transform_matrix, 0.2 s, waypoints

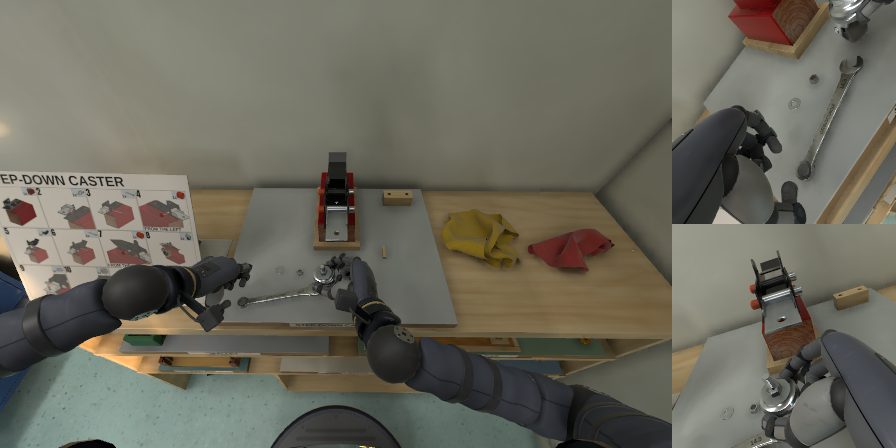R 410 20 110, 41 71 -58, 89 -44 9, 25, tips 15 18 124, 15 72 126, 6 45 63, -10 42 56, -22 42 51. L 383 211 68, 0 0 -100, -90 43 0, 20, tips 17 -23 107, 17 -71 108, 7 -44 74, -10 -40 66, -22 -39 60. Base. Head 0 50. Camera 127 0 607, 64 0 -77, 0 -100 0
right matrix: 0.188 0.893 0.408 0.410 0.556 -0.439 0.705 0.020 0.809 0.095 -0.580 0.110; gripper: 0.025; thumb: 0.015 0.018 0.124; index: 0.015 0.072 0.126; middle: 0.006 0.045 0.063; ring: -0.010 0.042 0.056; little: -0.022 0.042 0.051
left matrix: -0.433 -0.902 -0.002 0.383 -0.902 0.433 0.002 0.211 -0.001 0.003 -1.000 0.068; gripper: 0.020; thumb: 0.017 -0.023 0.107; index: 0.017 -0.071 0.108; middle: 0.007 -0.044 0.074; ring: -0.010 -0.040 0.066; little: -0.022 -0.039 0.060
base: 0.000 0.000 0.000
head: -0.001 0.872

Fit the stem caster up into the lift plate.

right matrix: 0.266 0.839 0.475 0.441 0.436 -0.544 0.717 0.000 0.860 0.016 -0.510 0.109; gripper: 0.009; thumb: 0.016 0.037 0.121; index: 0.018 0.053 0.121; ring: -0.010 0.042 0.057
left matrix: -0.433 -0.902 -0.002 0.383 -0.902 0.433 0.002 0.211 0.000 0.003 -1.000 0.068; gripper: 0.021; thumb: 0.017 -0.022 0.107; index: 0.017 -0.072 0.108; little: -0.021 -0.039 0.060
head: -0.003 0.872
